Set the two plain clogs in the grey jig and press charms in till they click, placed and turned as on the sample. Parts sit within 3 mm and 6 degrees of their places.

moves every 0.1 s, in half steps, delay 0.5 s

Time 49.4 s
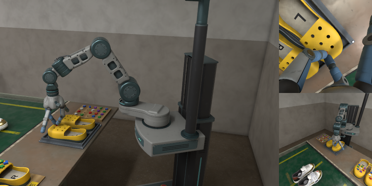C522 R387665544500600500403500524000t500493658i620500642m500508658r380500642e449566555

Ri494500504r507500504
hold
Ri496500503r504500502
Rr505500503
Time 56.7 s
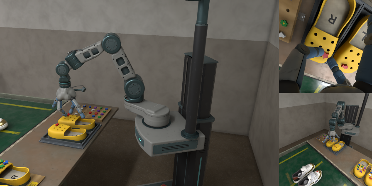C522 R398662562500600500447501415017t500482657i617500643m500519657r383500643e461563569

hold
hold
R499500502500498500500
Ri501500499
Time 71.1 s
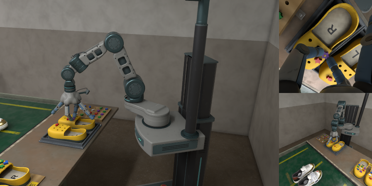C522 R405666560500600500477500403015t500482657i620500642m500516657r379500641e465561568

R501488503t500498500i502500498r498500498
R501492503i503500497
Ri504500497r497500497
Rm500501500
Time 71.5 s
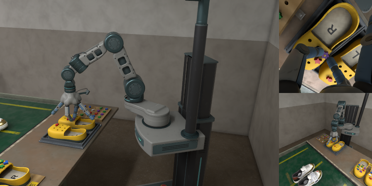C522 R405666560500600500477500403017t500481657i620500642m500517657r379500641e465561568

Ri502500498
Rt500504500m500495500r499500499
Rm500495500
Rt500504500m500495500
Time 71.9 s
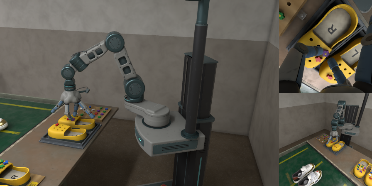C522 R405664560500600500477500403023t500479657i621500641m500521657r378500640e466561569

Rt500504500m500495500
Rt500504500m500495500
Rt500504500m500495500
Rt500504500m500495500
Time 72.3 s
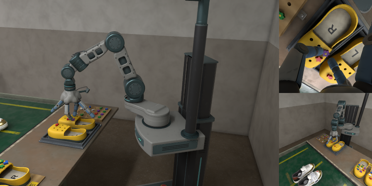C522 R405664560500600500477500403020t500481657i624500638m500520657r376500639e466561569

Rt500504500m500495500
Rt500504500m500495500
Rt500505500m500495500
R500502500t500505500
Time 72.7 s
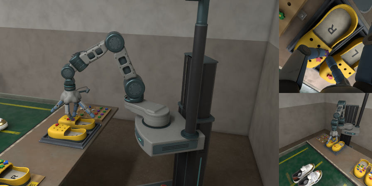C522 R405664560500600500477500403009t500486657i624500638m500514658r376500638e466561569

R500504500t500503498m500495497
R500508500t500504498i497500502m500493496r503500502
R500512500i496500503r504500503
R500516500i495500505r505500504
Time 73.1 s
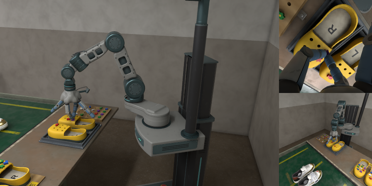C522 R405664560500600500477500403000t500491658i624500638m500508658r376500638e466561569

R500522500t500507497i494500505m500490495r506500505e490510505
R500528500499498497500t500509495i493500505m500486492r507500505
Ri493500505m500486493r507500505
Ri493500505r507500505
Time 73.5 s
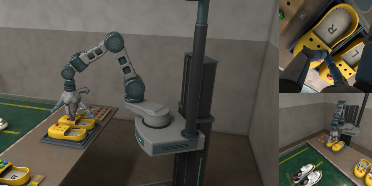C522 R405665560500600500477500403000t500492657i622500640m500507657r379500640e465561568

Ri493500505r507500505
R501526503i493500505r507500505
R501524503i493500504r507500504
R501508503i493500504r507500504
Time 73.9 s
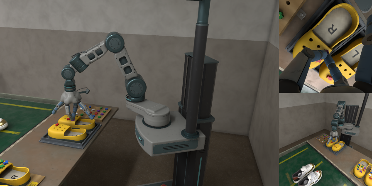C522 R405665560500600500477500403000t500493657i615500645m500506657r385500645e465561569

R505490508t500508496m500487493r506500503
R518480535500492500500t500503498i503500498m500494496r498500499
R534476569502482501500t500493500i514500491m500506499r487500492
R549484601500474500500t500487500i518500487m500515500r486500491
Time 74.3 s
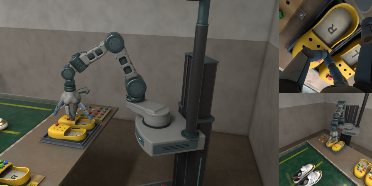C522 R405665560500600499478499403000t500492657i607500651m500506657r393500651e465562569

R558494616500468500500t500487500i514500490m500515500r486500490
R563500624500464500500i511500491r488500490
R563502624501462498500
R561502623501462498500
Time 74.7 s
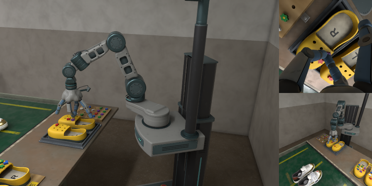C522 R407662565500600500481500402000t500492657i604500652m500507657r396500653e467561571

R557508618500464500500
R546538591500472500500
R530570560502480501500
R513572528503488499500
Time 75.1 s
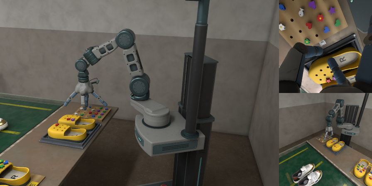C522 R421661593500600500509499400024t500478657i623500639m500521657r378500640e482559584

R505550508
R500526500
hold
hold
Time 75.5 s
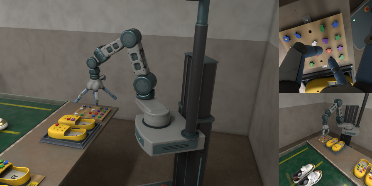C522 R431669612500600499530499405025t500478657i624500638m500522657r376500638e485560592

hold
R498508499
R498516499
R500516500
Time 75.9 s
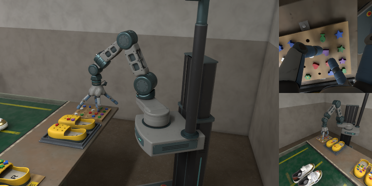C522 R432676613501600500532500405025t500478657i624500638m500522657r376500638e481562594

R500512500
R500508500
hold
Rt500504501m500496501
hold
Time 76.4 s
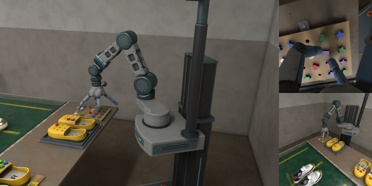C522 R431678613500600500532500405025t500478657i624500638m500522657r376500638e480563594

Rt500504500
Rt500506500m500495500
Rm500494500
Rt500501499i499500500m500497499
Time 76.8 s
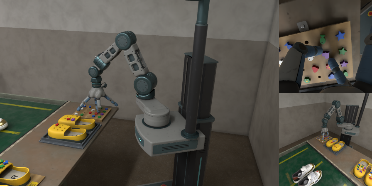C522 R431679613500600500532500405025t500478657i624500638m500522657r376500638e479563595

Ri497500503m500497498r501500501
R500504500t500501498i496500504r502500502
R499500502
Ri497500503r503500503
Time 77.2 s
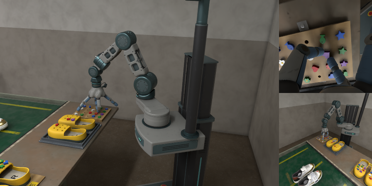C522 R431679613500600500532500405017t500483658i624500638m500518658r376500638e479563595

Ri499500500r503500503
Rr504500503
hold
hold
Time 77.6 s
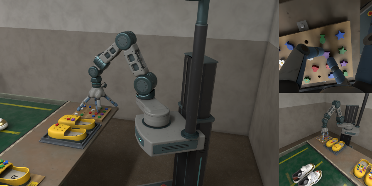C522 R431679613501600500532500405017t500482657i621500641m500518658r377500639e479563595

hold
R501498498
R501494498
R500492500
R500492500
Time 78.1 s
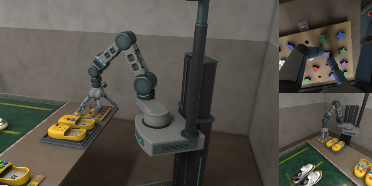C522 R431679613500600500532500405017t500482657i620500642m500518658r382500643e479563595

R500488500
R500474500
R497456498500502500500
R488428485500508500500
R473414468500514500500
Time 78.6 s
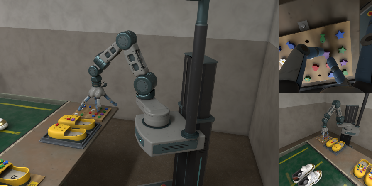C522 R431678613500600500532500405017t500482657i620500642m500518658r382500643e480563594

R446440436500522500500
R423476410498530499500e456506469
R411496395498536499500
R413500396500538500500
